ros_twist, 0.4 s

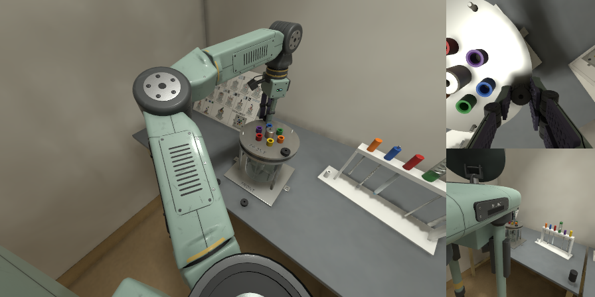R 772 71 1007, 0 -1 -100, 85 53 -1, 25. Base. Head 22 45. Camera 232 30 1351, 66 26 -70, 37 -93 0

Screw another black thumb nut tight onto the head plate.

twist: {linear: {x: -0.001, y: -0.001, z: 0.000}, angular: {x: 0.01, y: -0.01, z: -0.77}}
gripper: {position: 0.015}
cmd_vel: {linear: {x: 0.000, y: 0.000}, angular: {z: 0.000}}
head: {pan: 0.00, tilt: 0.00}
